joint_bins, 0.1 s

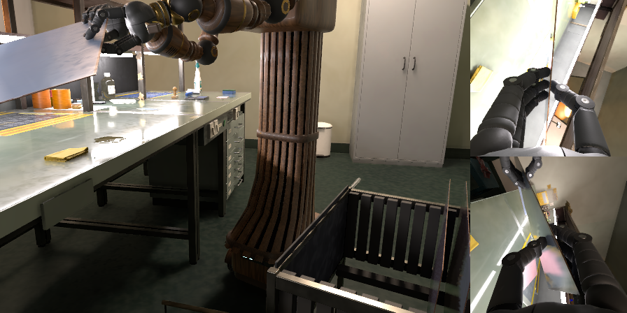R joints 19 -4 90 38 -28 -31, 770 -135 1151, 95 32 -5, 9 -13 99, 0, tips 0 -10 145, 23 3 146, 0 4 145, -23 4 145. L joints 50 -9 39 38 -29 143, 896 39 1095, 82 -44 -36, 40 0 92, 0, tips 0 9 144, 23 -6 146, 0 -6 146, -23 -6 146. Torso joints 901. Camera 1411 790 1045, -79 -56 -24, -58 81 1

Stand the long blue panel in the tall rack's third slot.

129 127 131 117 119 149 0 128 128 128 128 128 128 128 128 128 128 128 128 130 128 133 111 113 141 0 128 128 128 128 128 128 128 128 128 128 128 128 128
